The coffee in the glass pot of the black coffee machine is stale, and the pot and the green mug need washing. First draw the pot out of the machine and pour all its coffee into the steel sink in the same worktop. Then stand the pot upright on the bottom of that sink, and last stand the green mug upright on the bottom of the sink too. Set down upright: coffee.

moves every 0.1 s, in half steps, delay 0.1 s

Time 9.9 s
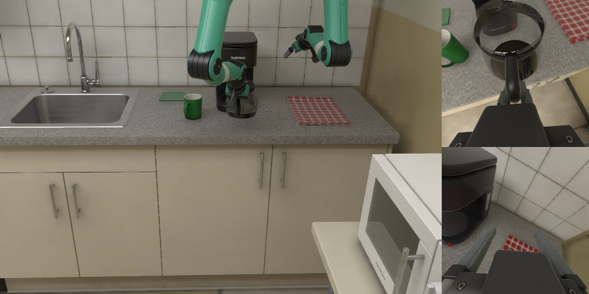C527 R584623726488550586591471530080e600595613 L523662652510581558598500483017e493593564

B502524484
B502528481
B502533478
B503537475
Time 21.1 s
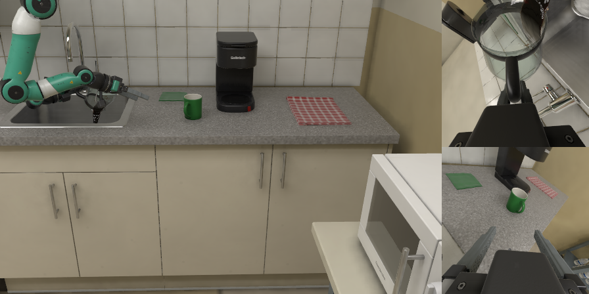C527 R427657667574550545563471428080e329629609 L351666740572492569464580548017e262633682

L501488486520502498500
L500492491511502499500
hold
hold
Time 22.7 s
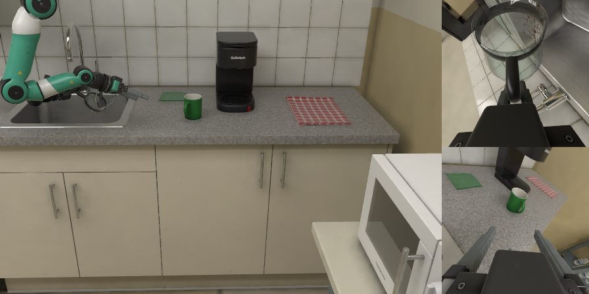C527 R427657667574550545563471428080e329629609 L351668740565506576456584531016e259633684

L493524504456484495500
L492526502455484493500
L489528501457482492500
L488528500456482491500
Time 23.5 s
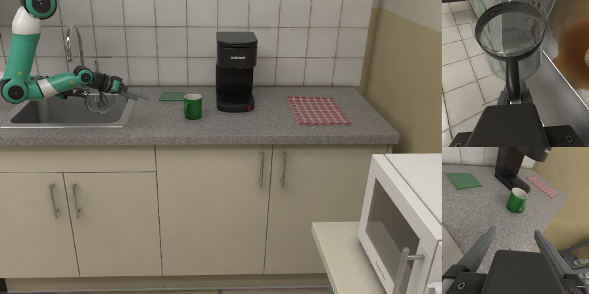C527 R427657667574550545563471428080e329629609 L347678740551542575462589476016e259633685

L490532487458480487500
L490532483457480485500
L491532480457480485500
L492534477459480484500
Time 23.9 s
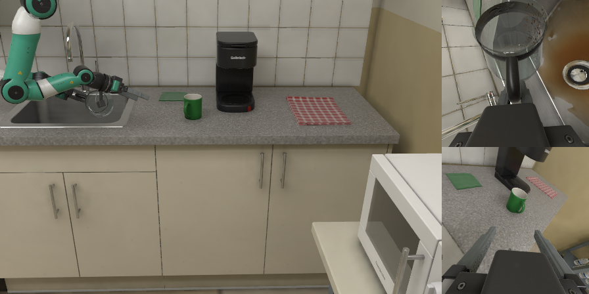C527 R427657667574550545563471428080e329629609 L346684738546557568472582450016e260633684

L492534474459480484500
L496534472460480481500
L497532470460480481500
L499532466460480481500
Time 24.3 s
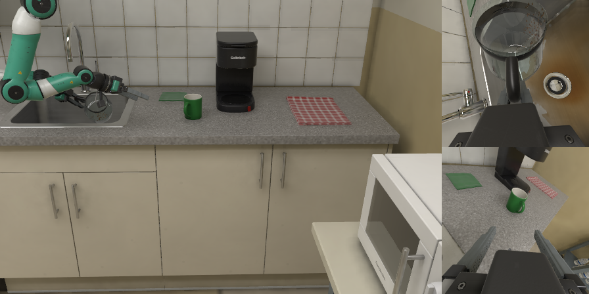C527 R427657667574550545563471428080e329629609 L344690734544568558486569429016e260633683

L502532462461480483500
L503532461461480483500
L505532460460480481500
L507532459460480481500
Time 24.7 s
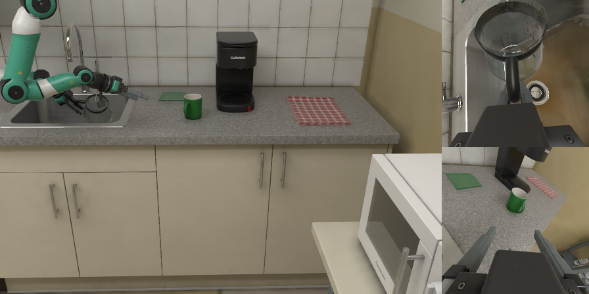C527 R427657667574550545563471428080e329629609 L345696727545576547502551414016e260633683

L510532457460480481500
L514532455460478481500
L516536454460478481500
L519540453460480481500
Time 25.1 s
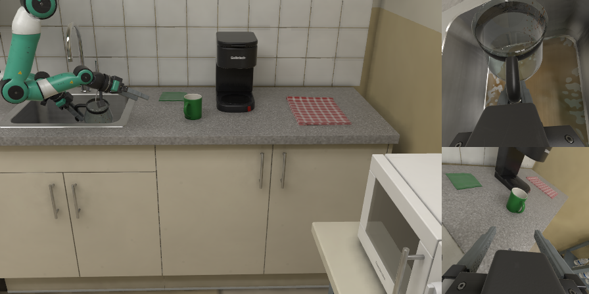C527 R427657667574550545563471428080e329629609 L346702720548581533517529406016e261633682

L521556456462482482500
L521570460465484483500
L516578471474488487500
L508572482485492490500
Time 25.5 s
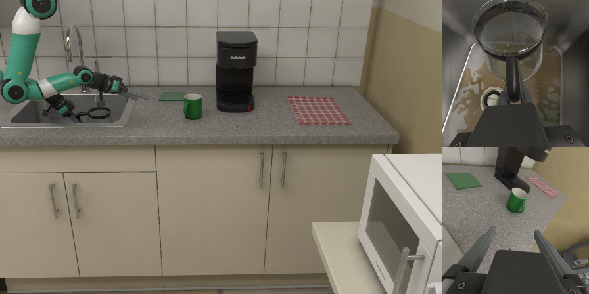C527 R427657667574550544563471428080e329629609 L350712713553582521529505404016e264634683

L502554492
L498536497
L500518500
hold
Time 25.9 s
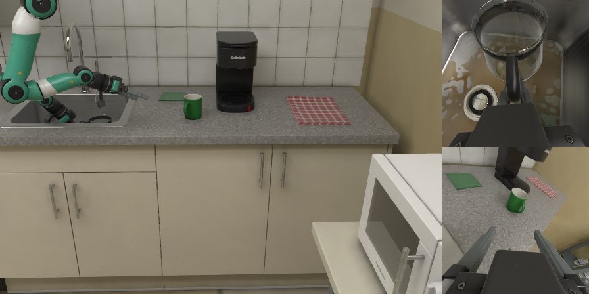C527 R427657667574550545563471428080e329629609 L350722711554582518532500405016e270635685

hold
hold
hold
hold
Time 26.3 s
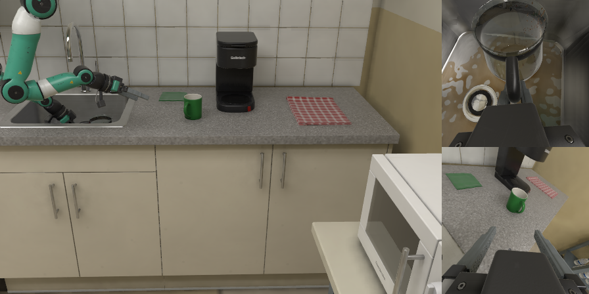C527 R427657667574550545563471428080e329629609 L351722711555581518531500405016e270635685

hold
hold
hold
hold
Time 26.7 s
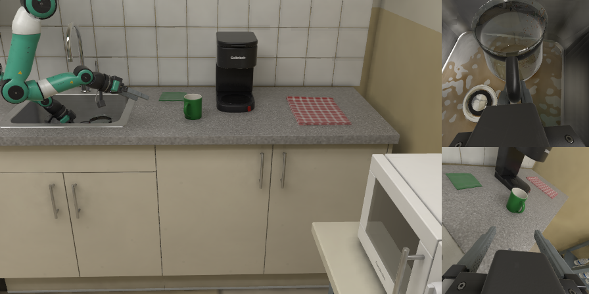C527 R427657667574550545563471428080e329629609 L351722711555581518531500405016e270635685

hold
hold
hold
hold
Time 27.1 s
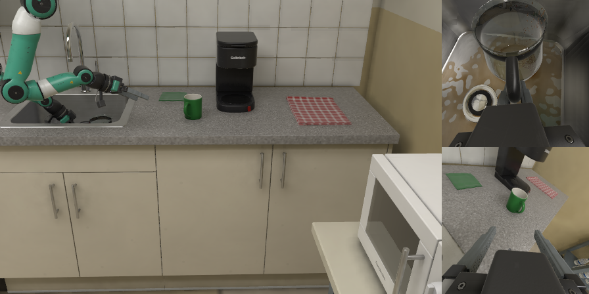C527 R427657667574550545563471428080e329629609 L351722711555581518531500405016e270635685

hold
L500498500501500497500
hold
hold
